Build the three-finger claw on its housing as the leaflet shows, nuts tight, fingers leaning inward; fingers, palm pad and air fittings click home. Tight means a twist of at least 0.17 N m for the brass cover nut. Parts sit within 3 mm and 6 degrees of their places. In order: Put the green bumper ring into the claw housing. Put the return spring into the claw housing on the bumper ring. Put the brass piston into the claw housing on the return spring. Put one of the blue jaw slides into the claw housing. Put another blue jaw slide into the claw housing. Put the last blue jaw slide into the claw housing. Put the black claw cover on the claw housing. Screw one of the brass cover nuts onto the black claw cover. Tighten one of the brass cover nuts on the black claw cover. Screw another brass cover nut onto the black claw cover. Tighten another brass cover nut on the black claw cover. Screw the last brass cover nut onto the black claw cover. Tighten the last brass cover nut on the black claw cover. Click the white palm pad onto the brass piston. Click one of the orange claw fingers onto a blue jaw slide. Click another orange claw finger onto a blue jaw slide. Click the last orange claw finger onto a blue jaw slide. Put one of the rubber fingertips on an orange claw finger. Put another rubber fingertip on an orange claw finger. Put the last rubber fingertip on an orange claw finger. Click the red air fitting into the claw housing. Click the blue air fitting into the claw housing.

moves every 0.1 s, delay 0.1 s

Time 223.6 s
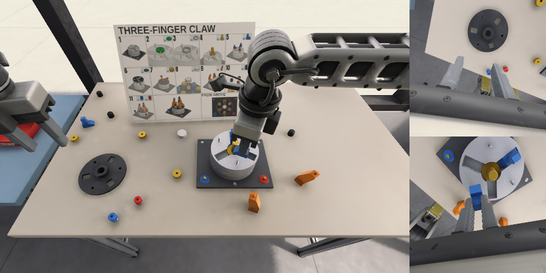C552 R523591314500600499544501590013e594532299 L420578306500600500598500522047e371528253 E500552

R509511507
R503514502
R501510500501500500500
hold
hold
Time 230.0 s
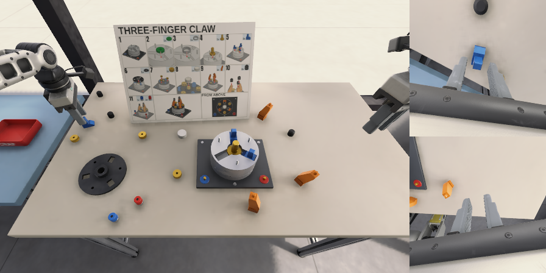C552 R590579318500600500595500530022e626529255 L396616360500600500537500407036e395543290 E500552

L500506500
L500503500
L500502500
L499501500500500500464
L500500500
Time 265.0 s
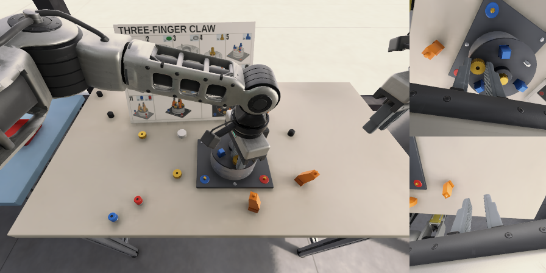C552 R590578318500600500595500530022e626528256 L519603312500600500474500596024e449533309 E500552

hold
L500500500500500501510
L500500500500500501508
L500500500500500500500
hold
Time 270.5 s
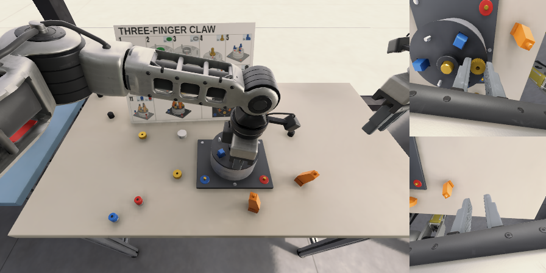C552 R590579318500600500595500530022e626528255 L519603312500600500469500405023e448535309 E500552

L501500500500556500500
L501500500500557500500
L500500500499557500500e500497500
L500500500499557500500
L500500500500557501500
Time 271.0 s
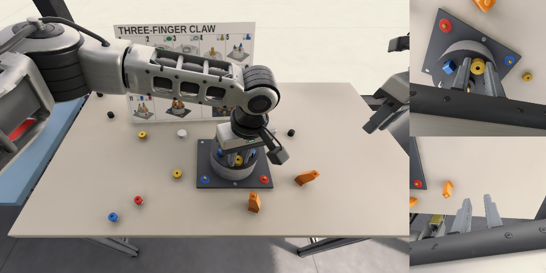C552 R590579318500600500596500530022e626529255 L519604312500600500401500483023e448535309 E500552

L500500500500556501500
L500500500500556500500e500497500
L500500500499557500500
L500500500499555500500
L500500500500545500500
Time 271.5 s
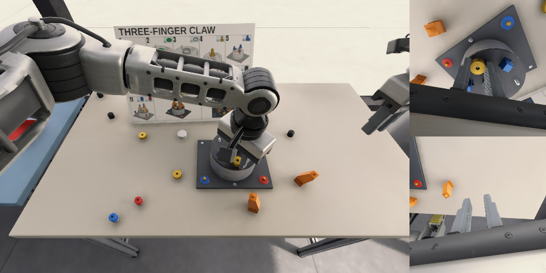C552 R590579318500600500595500530022e626528256 L519604312500600500439500579023e448535309 E500552

L500500500500532500500e500497500
Re500503500 L500500500500517500500
hold
hold
hold
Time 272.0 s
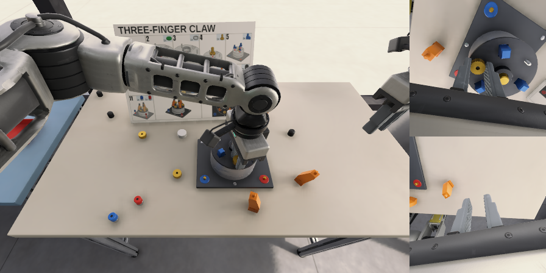C552 R590579318500600500595500530022e626528255 L519603312500600500475500597023e448534309 E500552

L500500500500500500510
L500500500500500500509
hold
hold
L500500500500497500500
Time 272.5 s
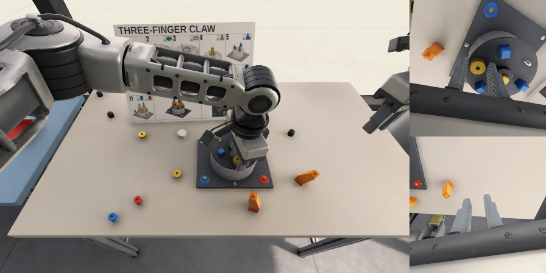C552 R590579318500600500595500530022e626528255 L519603312500600500475500597032e448534309 E500552

L500500500500484500500e500498500
L500500500500470500500
L500500500500457500500
L500500500500448500500e500501500
L500500500500444500500
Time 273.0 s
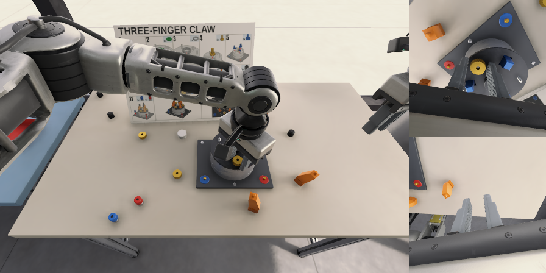C552 R590579318500600500595500530022e626528255 L519604312500600500437500578032e448535309 E500552

L500500500501443500500
L500500500501443500500e501500500
L500500500500443500500
L500500500500443500500
L500500500500444500500e500501500
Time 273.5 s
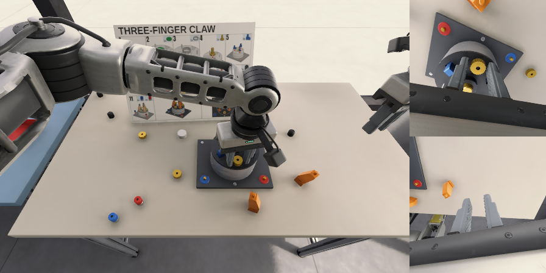C552 R590579318500600500595500530022e626528255 L519603312500600500404500470032e448535309 E500552

L500500500500444500500
L500500500500443500500
L500500500500443500500e500501500
L500500500501444500500
L500500500501444500500
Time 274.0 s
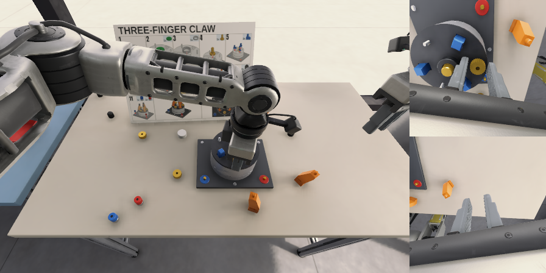C552 R590579318500600500595500530022e626528255 L519603312500600500471500404032e448536309 E500552

L500500500500443500500
L500500500500443500500e501500500
L500500500500443500500
L500500499500443500500
L500500500500444500500
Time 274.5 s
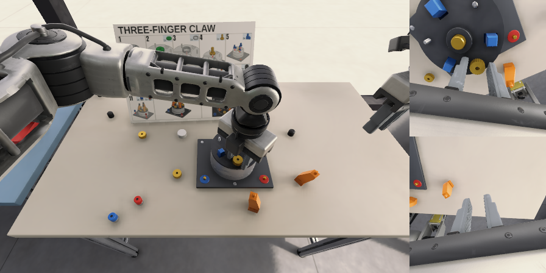C552 R590578318500600500595500530022e626528255 L519603312499600500578501438032e448537309 E500552

L500500500500444500500e500501500
L500500500501443500500
L500500500501443500500
L500500500500444500500
L500500500500444500500
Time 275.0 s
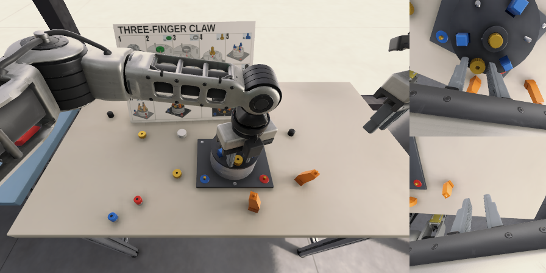C552 R590578318500600500595500530022e626528256 L519603312499600500592501540032e448539309 E500552

L500500500501445500500e499504499
L500500500501455500500
L500500500500468500467
L500501500500483500500
L500500500
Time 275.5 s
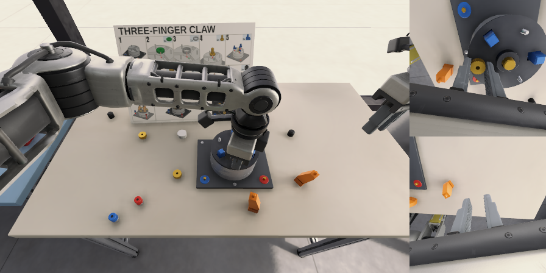C552 R590579318500600500595500530022e626528255 L519604312499600500533500594024e448542308 E500552

hold
L500500500500503500500
L500500500500515500500
L500500500500530500500e500494501
L500500500500544500500
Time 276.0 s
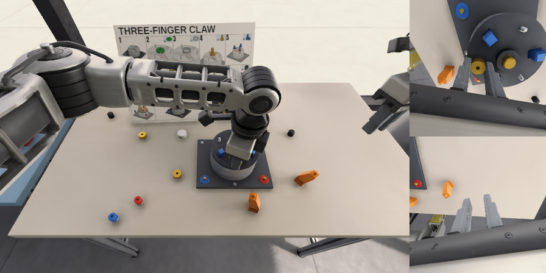C552 R590579318500600500595500530022e626528255 L519604312499600500541500591024e448542308 E500552

L500500500499553500500
L500500500499556500500
L500500500500556500500e501494501
L500500500500556500500
L500500500499557500500
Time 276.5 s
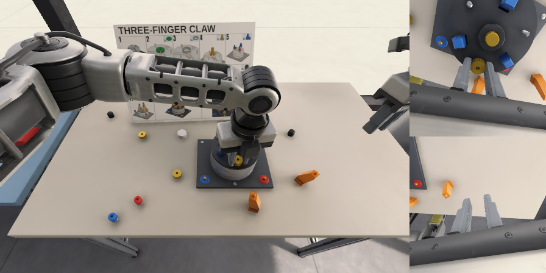C552 R590578318500600500596500530022e626528255 L519603312500600501600500507024e448539309 E500552

L500500500499557500500e500496500
L500500500500557500500
L501500500500557500500
L501500500500556500500e503494501
L501500500500556500500
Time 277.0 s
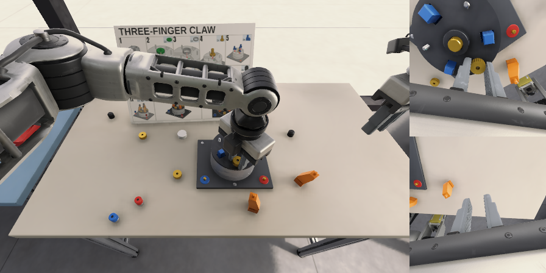C552 R590579318500600500595500530022e626528255 L519604312500600500553500415024e448538309 E500552

L501500500500557500500
L501500500499557500500
L501500500499557500500
L501500500500557500500e501496500
L501500500500557500500
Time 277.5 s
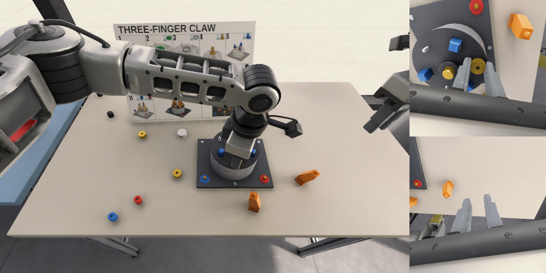C552 R590578318500600500595500530022e626528256 L519603312499600500459500409023e448536309 E500552

L501500499499557500500
L501500499499556500500e501498500
L501500499499556500500
L500500499500557500500
L500500499500557500500e500498500
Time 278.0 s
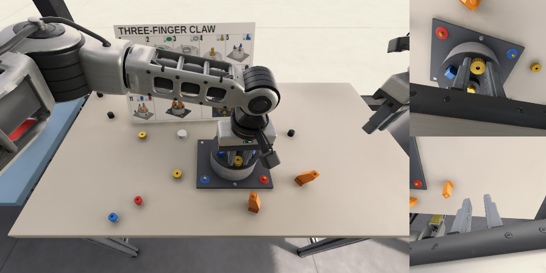C552 R590579318500600500595500530022e626528255 L519604312500600500400500493023e449535309 E500552

L500500499499557500500
L500500499499557500500
L500500499500554500500e500498500
L500500499500544500500
L500500499500532501500
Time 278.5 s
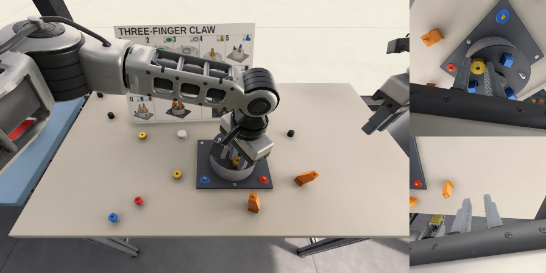C552 R590579318500600500595500530022e626529255 L519604312500600501454499589023e448535309 E500552

L500500500500518501500
hold
hold
hold
L500500500499500500510
L500500500500500500508
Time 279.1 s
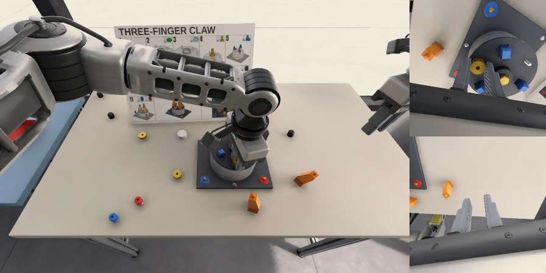C552 R590580318500600500595500530022e626528255 L519604312499600501475499597023e449535309 E500552

hold
hold
L500500500500492500500
L500500500500478500500
L500500500500465500500e499500500
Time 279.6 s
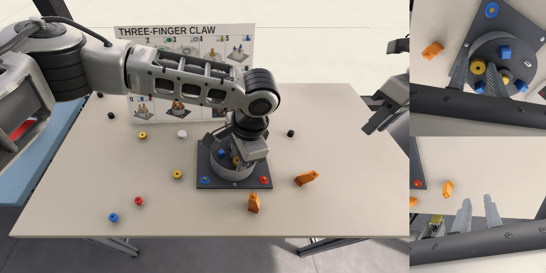C552 R590579318500600500595500530022e626529255 L519604312499600501470499595031e449535309 E500552

L500500500500454500500
L500500500500449500500e499500500
L500500500500447500500
L500500500501447500500
L500500500501447500500e499500500
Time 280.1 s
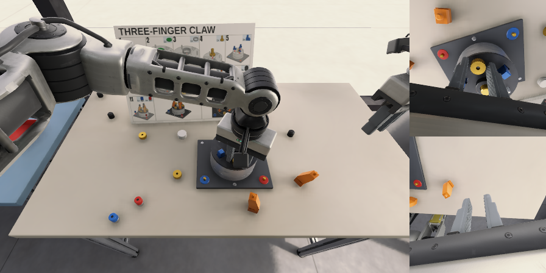C552 R590579318500600500595500530022e626528255 L519604312499600500408499540031e449535309 E500552

L500500500500447500500
L500500500500447500500
L500500500501447500500e499501500
L500500500501447500500
L500500500500447500500e499501500
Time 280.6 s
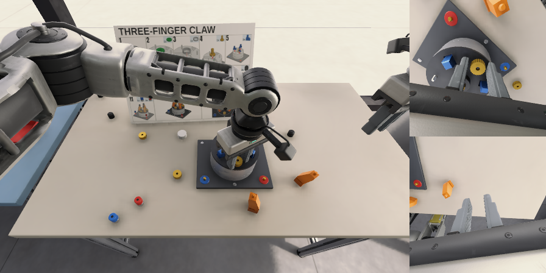C552 R590579318500600500595500530022e626528255 L519604312500600500418500443031e448536309 E500552

L500500500500447500500
L500500500500447500500
L500500500500447500500e499501500
L500500500500447500500
L500500500500447500500
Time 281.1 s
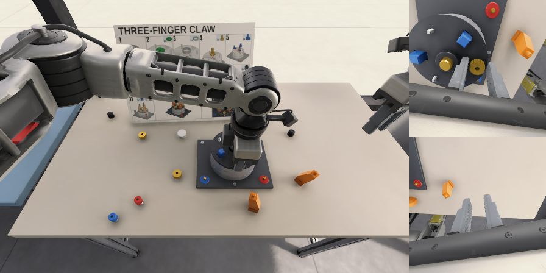C552 R590579318500600500595500530022e626528255 L519604312500600500505500400031e448537309 E500552

L500500500500447500500e500501500
L500500500501447500500
L500500500501447500500
L500500499500447500500
L500500500500453500500e501501500
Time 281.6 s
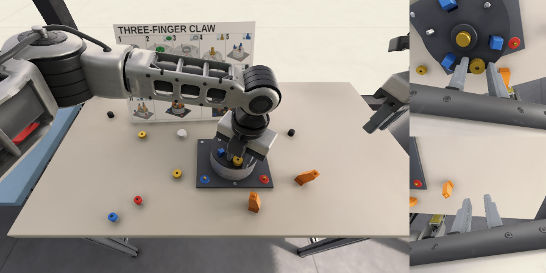C552 R590578318500600500595500530022e626528255 L519603312500600501588501452031e448538309 E500552

L500500501500464500500
L500500500500477500468
hold
hold
hold
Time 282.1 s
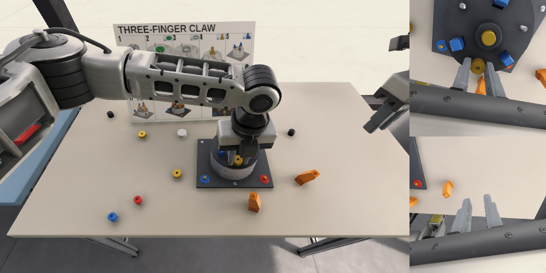C552 R590578318500600500595500530022e626528255 L519603312499600500600501508024e448538309 E500552

L500500500500508500500
L500500500500523500500
L500500500500538500500
L500500500500549500500
L500500500499555500500e499496500
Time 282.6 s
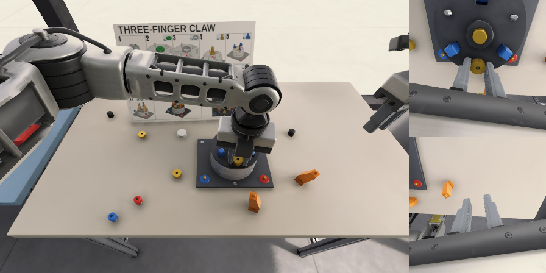C552 R590578318500600500595500530022e626528255 L519603312499600500597501475024e448538309 E500552

L500500500499557500500
L501500500499557500500
L501500500500557500500e501494501
Re500501500 L501500500500557500500
L500500500499557500500
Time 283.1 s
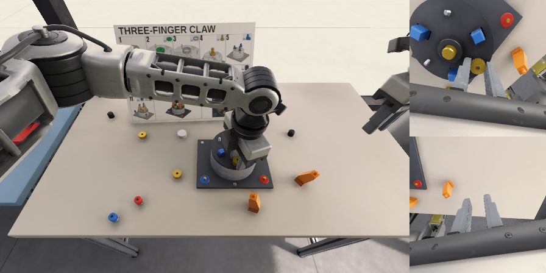C552 R590578318500600500595500530022e626528255 L519603312499600500524501403024e448536309 E500552

L500500500499557500500
L501500500499557500500
L501500500499557500500
L500500500499557500500
L500500500500556500500e500496500
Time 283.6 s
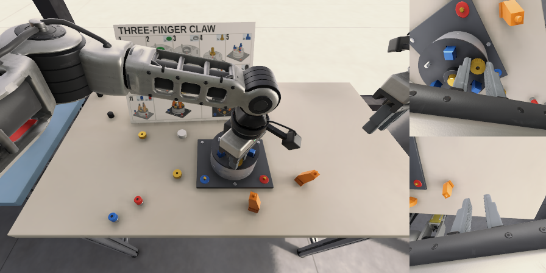C552 R590579318500600500595500530022e626528255 L519604312499600500425500434024e449536309 E500552

L500500500500553500500
L500500500499548500500
L500500500499544500500
L500500500500541500500
L500500499500539500500e500497500
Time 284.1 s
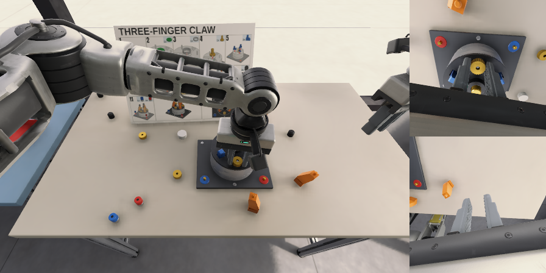C552 R590579318500600500595500530022e626528255 L519604312500600500403500524024e448536309 E500552

Re500503500 L500500499500537500500
L500500500500535500500e500498500
Re500502501 L500500500500528500500
L501500500500519500500
L500500500500512500500
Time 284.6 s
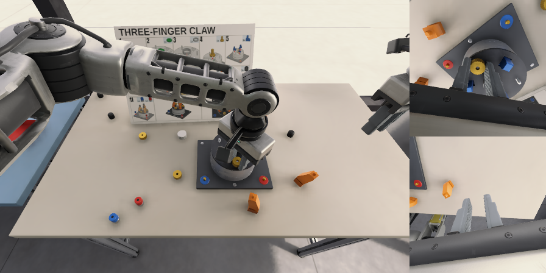C552 R590579318500600501595500530022e626529255 L519604312500600500437499578024e449535309 E500552

L501500500500510500500
L500500500500510500500e500497500
L500500499500510500500
L500500500500513500500
L500500500499518500500
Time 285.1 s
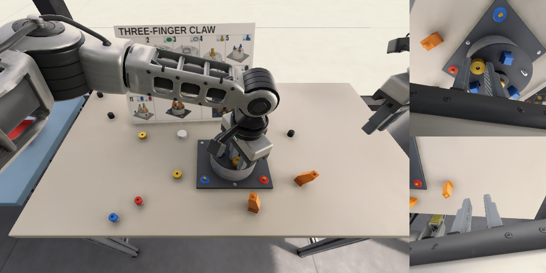C552 R590579318500600500595500530022e626529255 L519604312500600501455499589024e449534309 E500552

L500500500499517500500
L500500500500509500500
hold
hold
L500500500500501500510
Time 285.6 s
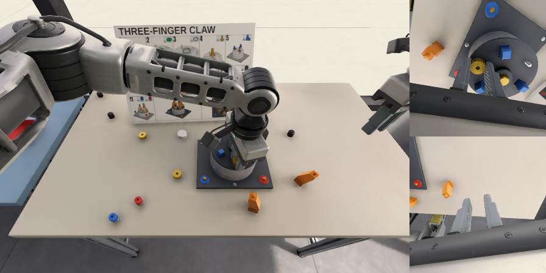C552 R590579318500600500595500530022e626529255 L519604312500600500474500596024e449535309 E500552

L500500500500501500509
hold
hold
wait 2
R509500502500504500500 L499491500500499500500
R520499505500508500500 L496481502500497500500
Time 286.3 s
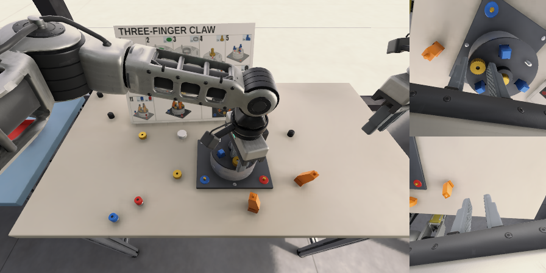C552 R590579318500600500596500529022e626529255 L519604312500600500475500597033e449535309 E500552

R530499508499514500500 L487479507501490500500
R535500510499519500500e499500499 L476482512500481500500e477486501
R529501509500515500500e500502498 L468486516500474500500
R520501506501508500500e500501498 L464491518500470500514
R510500503500504500500 L465495517500468500500
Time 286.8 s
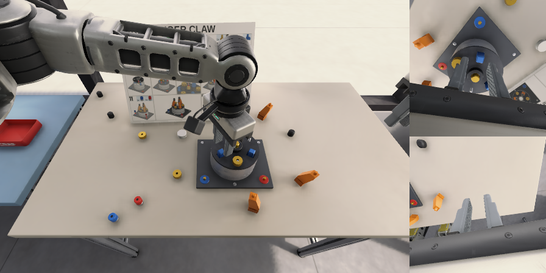C552 R606579322500600499600500504022e626528254 L507594317500600501445500583033e438528309 E500552

R503500501 L469497515500468500500
L473499514500468501500
L475499513500468501500e480496495
L476500512500468500500e482497495
L477500511500468500500e484497495
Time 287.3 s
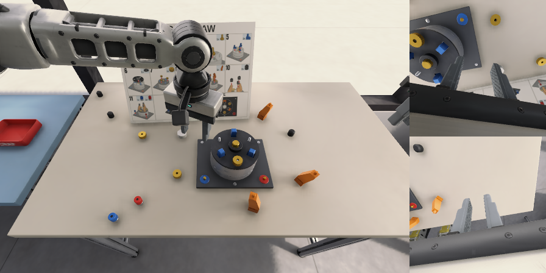C552 R607579323500600499600500501022e626528254 L491592326500600501406499535047e424526307 E500552

L479501510500468500500
L480500511500468500500
L479501511500468500500
L479502510500468500500
L480502510500468500500
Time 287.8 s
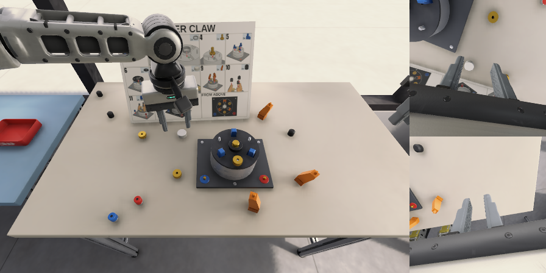C552 R607578323500600499600500501022e626528254 L479592331500600500403500474047e415526304 E500552

L480502510500468500500e489499495
L479503510500468500500e488498494
L478504511500468501500e490500495
L478505511500468501500e489502494
L477506512500468500500e489503494
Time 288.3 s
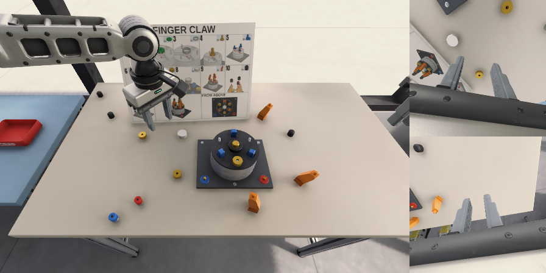C552 R607579323500600499600500501022e627529254 L467595337500600500437500423047e408527300 E500552

L475508513501468500500e488504493
L474510513501468500500e490503494
L473515513500469500500
L474519513500471500500
L478525511500474500500
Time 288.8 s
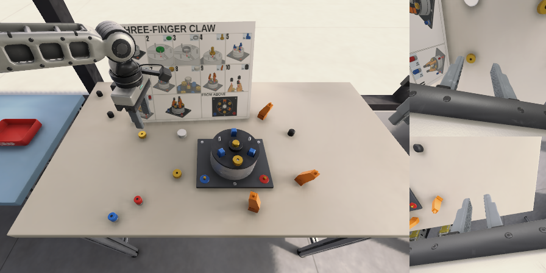C552 R607578323500600499600500501022e626528254 L455599344500600500487500401047e402528297 E500552

L483528508500478500500
L490525505500484500500
L496519502501489500500
L499510501501494500500
L500503500
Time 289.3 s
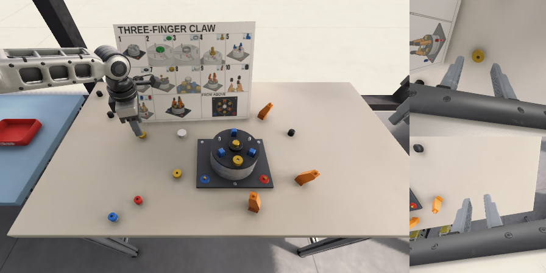C552 R607578323500600499600500501022e627528254 L447612347500600500525500403047e401535296 E500552

hold
hold
L501504500
L502509500
L502515500499500500500
L500518500
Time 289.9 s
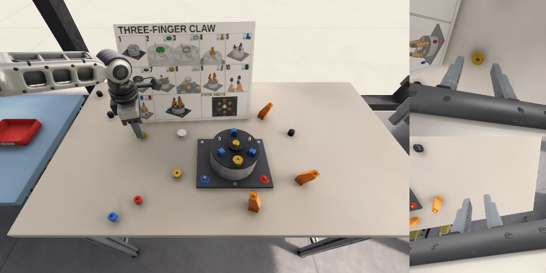C552 R607578323500600499600500501022e626528254 L447615348500600501526501404047e402537296 E500552

L499515500
L500510500e503501502
L500505500
L500502500
L500502499
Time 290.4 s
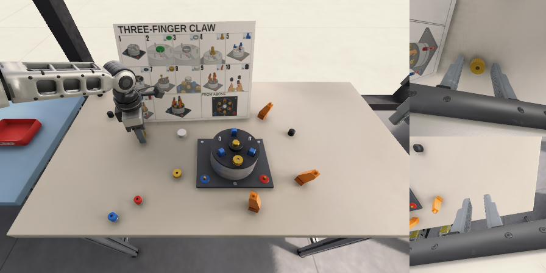C552 R607578323500600499600500501022e626528254 L447621348500600500526500404047e404539297 E500552

L500501500500500500460
L500500500500500500460
L500500500500500500460
L500500500500500500490
L500500500500500500490
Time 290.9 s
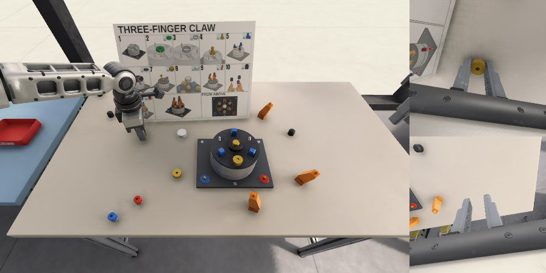C552 R607578323500600499600500501022e626528254 L447622347500600500526500404023e404539297 E500552

L500500500500500500490
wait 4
L500490500500499500500
L502478499500497500500
L507470498500491500500
L513468497500485500500
L519470496500481500500
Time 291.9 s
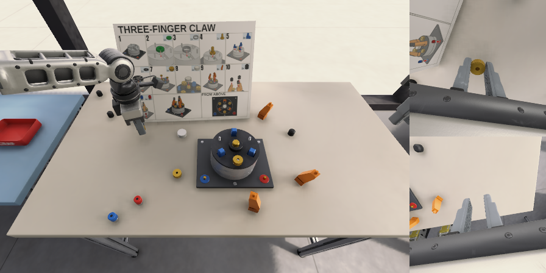C552 R607578323500600499600500501022e627528254 L449612347500600500536500407023e402536297 E500552

L525474495500479500500
L530478494500475500500e514488509
L534481493500471500500e518489510
L534485492499468500500e519493510
L532489493500467500500e519494509
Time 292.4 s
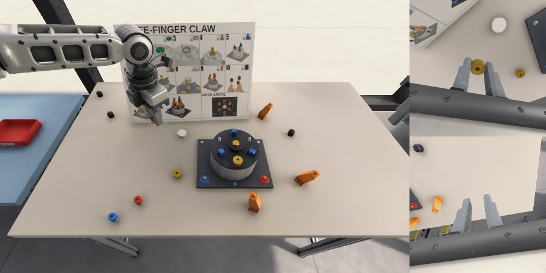C552 R607579323500600499600500501022e626528254 L465600344500600500575500434023e408530300 E500552

L530491494500467500500
L529493493500467499500
L529493494500467499500
L528495494500467500500
L528496494500467500500e523494507
